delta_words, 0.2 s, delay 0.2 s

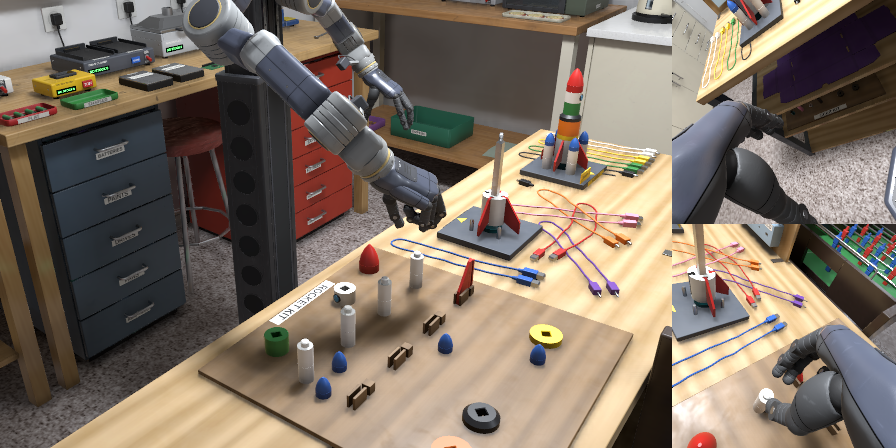R 117 493 981, 3 95 31, 100 -2 -6, 23, tips 15 28 124, 23 66 126, 7 66 126, -10 40 66, -21 39 60. L 125 573 1723, 0 100 0, -92 0 39, 96, tips 15 12 123, 21 -106 124, 4 -106 125, -13 -107 122, -28 -104 102. Base. Camera 1428, -1 45 89, 100 1 0

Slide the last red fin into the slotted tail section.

R right 16 down 4 near 6 cw 8 close 1t499500500i500500500m500500500r500500500l500500500 L right 0 B500500500
